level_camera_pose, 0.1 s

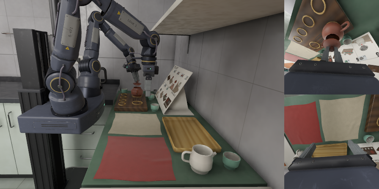R 31 186 727, 0 100 0, -2 0 100, 110. L -31 230 1203, 31 89 -33, 73 0 69, 16. Base. Camera 386, 1 27 96, 100 -4 0
R508546432500600500498500600110 L492558551531589467573500569016 B500500500

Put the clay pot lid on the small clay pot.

L492560551532589467573500569009
